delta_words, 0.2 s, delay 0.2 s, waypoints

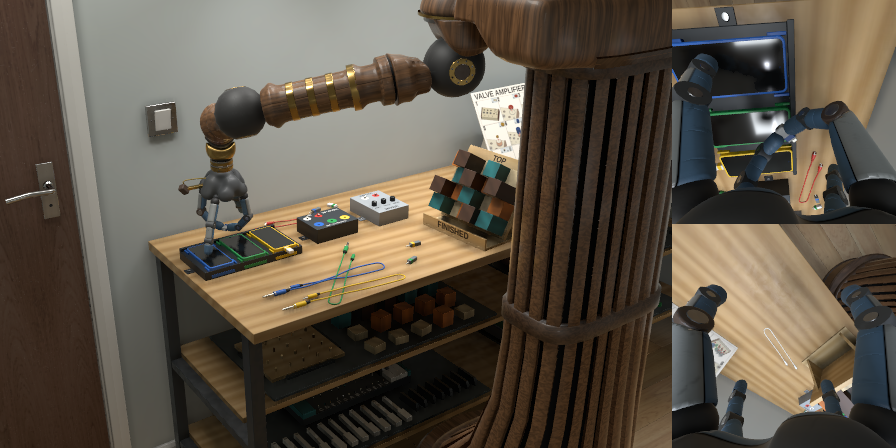R 671 654 2332, 0 100 0, -83 0 -55, 195, tips 0 -110 179, 109 0 179, 0 109 179, -109 0 179. L -308 876 2014, -2 100 6, -97 -3 25, 9, tips 0 14 162, 119 0 176, -1 -15 162, -129 0 171. Base. Camera 938, 0 39 92, 100 1 0

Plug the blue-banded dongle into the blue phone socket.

R down 1 away 1 tipaway 0i500500500m500500500r500500500 L right 19 down 1 near 103 tipaway 2 ccw 26 tipright 1 close 9t500483485i497500501m502526477r500500500 B500500500
